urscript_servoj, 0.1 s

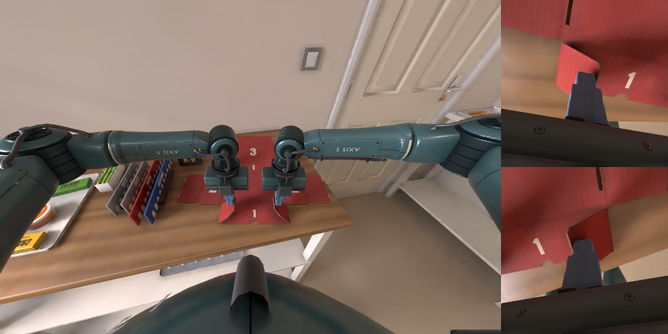R joints 92 30 -101 106 -91 80 -104, 420 -86 60, 0 0 -100, -1 -100 0, 0. L joints 86 26 -94 103 -95 85 -102, 422 61 61, 0 1 -100, 0 -100 -1, 0. Torso joints 400. Base. Head 0 42. Camera 113 0 475, 74 0 -67, 0 -100 0
servoj([1.6055, 0.5239, -1.7643, 1.8501, -1.5937, 1.3946, -1.8083]) # right
rq_move(255) # right
servoj([1.5072, 0.4552, -1.6437, 1.8016, -1.6550, 1.4900, -1.7875]) # left
rq_move(255) # left
set_torso([0.400])
set_base([0.000, 0.000, 0.0000])
set_head([0.0002, 0.7341])

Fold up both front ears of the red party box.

servoj([1.6656, 0.5374, -1.7105, 1.8610, -1.5184, 1.4605, -1.8197]) # right
servoj([1.5798, 0.4635, -1.6075, 1.8147, -1.5735, 1.5402, -1.7895]) # left
